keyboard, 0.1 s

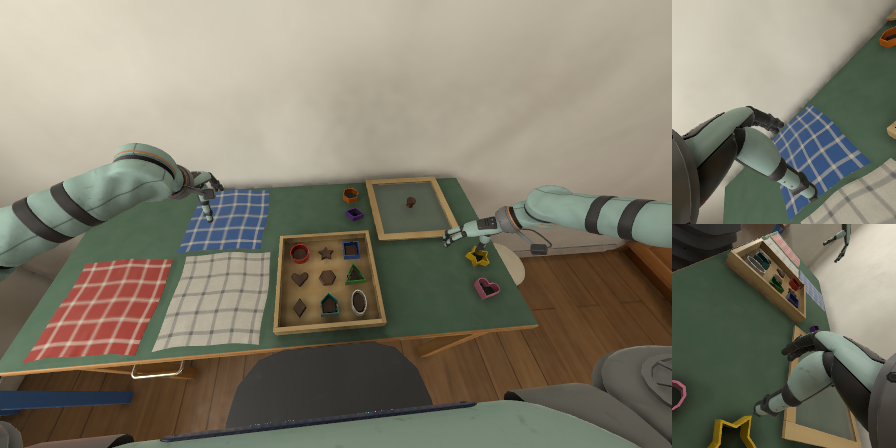R 351 548 327, -1 100 0, -98 -1 22, 72, tips 13 -3 105, 18 81 105, 3 82 106. L -292 424 373, 0 100 0, 9 0 -100, 81, tips 13 10 103, 18 -89 104, 3 -90 105. Base. Head -5 50. Camera 1422, 0 81 59, 100 -1 0

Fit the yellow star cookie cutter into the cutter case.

R> d17 f2 s1 e1
